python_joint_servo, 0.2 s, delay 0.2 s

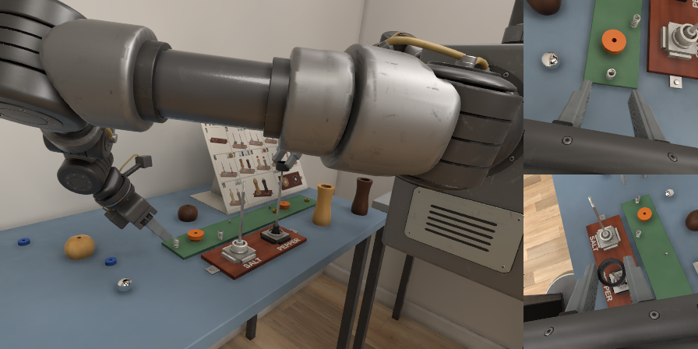R joints 114 23 -110 121 -31 4 -73, 448 23 213, 5 64 -77, 100 -8 0, 33. L joints 98 48 -123 85 -36 39 -133, 562 284 61, -3 -64 -77, -100 5 0, 47. Torso joints 730. Camera -19 605 392, 65 -71 -28, -72 -69 9
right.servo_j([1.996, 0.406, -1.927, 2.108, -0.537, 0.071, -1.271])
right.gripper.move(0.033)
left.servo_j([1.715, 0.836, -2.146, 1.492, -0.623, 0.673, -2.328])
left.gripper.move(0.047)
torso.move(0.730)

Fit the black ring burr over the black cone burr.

right.servo_j([1.925, 0.386, -1.975, 2.103, -0.499, -0.006, -1.325])
right.gripper.move(0.023)
left.servo_j([1.715, 0.836, -2.146, 1.491, -0.624, 0.675, -2.328])
